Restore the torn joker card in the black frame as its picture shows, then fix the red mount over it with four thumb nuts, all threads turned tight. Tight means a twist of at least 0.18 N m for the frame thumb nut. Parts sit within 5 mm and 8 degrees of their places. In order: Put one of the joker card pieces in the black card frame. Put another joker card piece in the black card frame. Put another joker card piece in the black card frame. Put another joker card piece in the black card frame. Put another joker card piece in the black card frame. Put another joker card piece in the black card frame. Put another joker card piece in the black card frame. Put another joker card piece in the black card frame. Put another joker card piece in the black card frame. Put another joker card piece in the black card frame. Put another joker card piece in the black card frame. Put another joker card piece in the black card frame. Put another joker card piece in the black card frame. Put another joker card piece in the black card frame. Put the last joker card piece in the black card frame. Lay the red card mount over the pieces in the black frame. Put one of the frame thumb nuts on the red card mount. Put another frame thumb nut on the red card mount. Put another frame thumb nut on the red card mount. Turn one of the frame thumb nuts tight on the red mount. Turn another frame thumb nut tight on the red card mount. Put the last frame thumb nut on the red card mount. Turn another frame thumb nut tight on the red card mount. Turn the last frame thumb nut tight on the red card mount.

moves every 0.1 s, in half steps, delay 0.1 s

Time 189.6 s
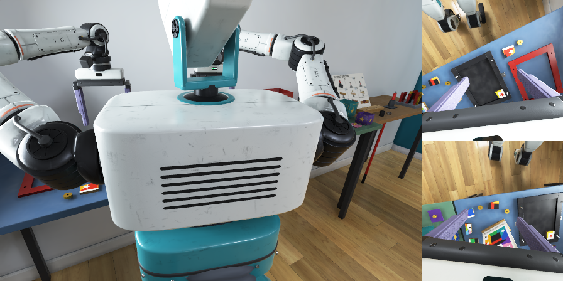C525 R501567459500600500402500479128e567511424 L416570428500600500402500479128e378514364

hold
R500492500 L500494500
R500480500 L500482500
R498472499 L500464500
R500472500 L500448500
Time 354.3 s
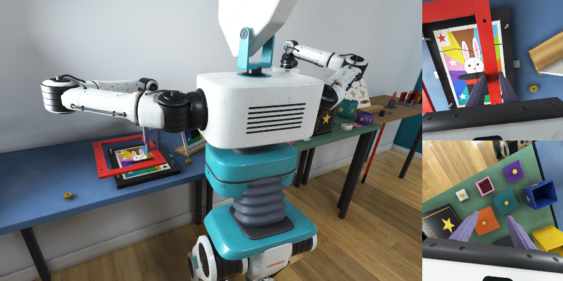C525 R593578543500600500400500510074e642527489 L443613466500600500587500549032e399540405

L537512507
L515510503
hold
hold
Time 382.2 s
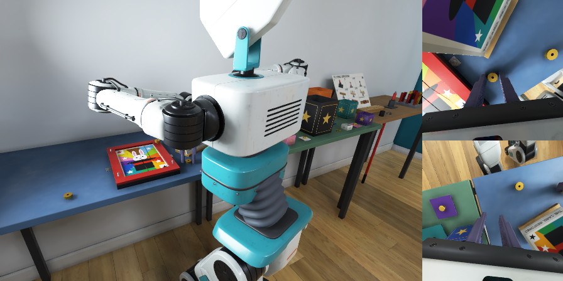C525 R530607497500600500401500487034e599535526 L478626464500600500600500498035e421544415

hold
hold
hold
L500500500500500500493
L500500500500500500504
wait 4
L500480500
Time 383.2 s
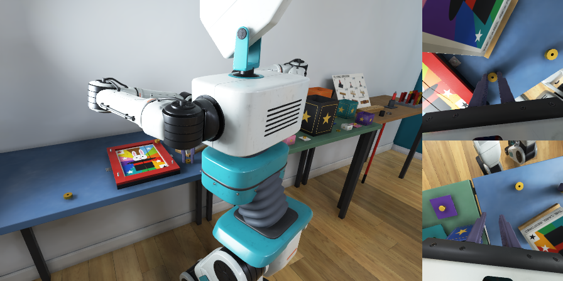C525 R530607497500600500401500487034e599535526 L478625464500600500600500497024e421544415

L500456500500498500500
L494436497500492500500
L484430493500482500500
L467454482498462501500
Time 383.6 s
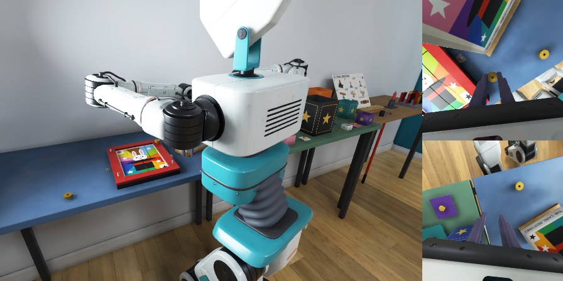C525 R530607497500600500401500487034e599535526 L477615463500600501600500502024e421539414

L449484476498442501500
L435498482500430500500
L427500493500422500500
L423500507498420501500
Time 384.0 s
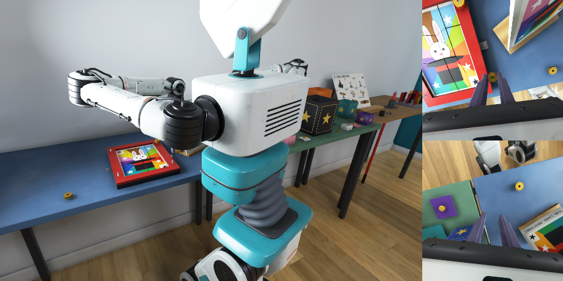C525 R530607497500600500401500487034e599535526 L465611459500600501589499546024e416536405

L424500516498422501500e489496472
L424500520500422500500e493494479
L424500520501420502500e494494481
L424500520501420502500
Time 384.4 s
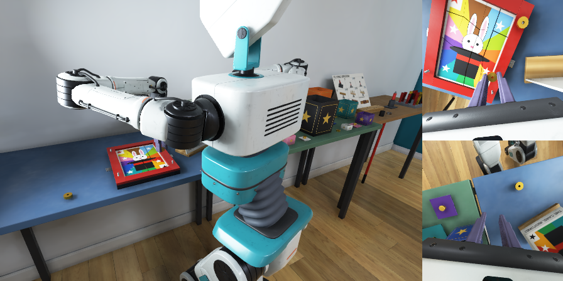C525 R530607497500600500401500487034e599534526 L448611463501600500547500588024e413536398

L422500521501422502500
L422500521500422500500
L424500520500422500500
L424500520499422503500
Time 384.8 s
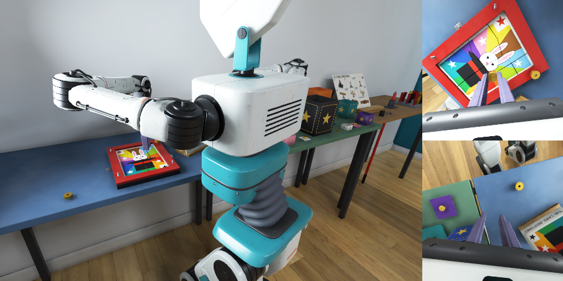C525 R530607497500600500401500487034e599534526 L431611467501600500488500599024e412536395

L424500520499422503500
L425500522501422502500
L424500520501422502500
L424500520501422502500
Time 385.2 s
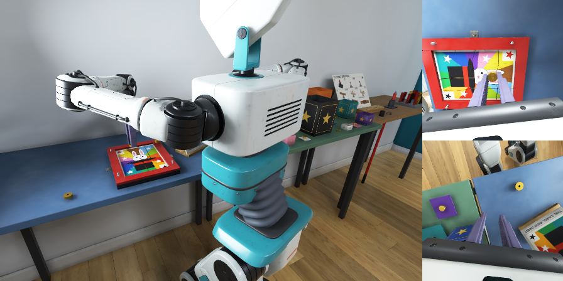C525 R530607497500600500401500487034e599534526 L415611472500600500434500575024e412537397

L424500520501422502500
L426500519501422502500
L430500519501426502500
L445500513501442502500
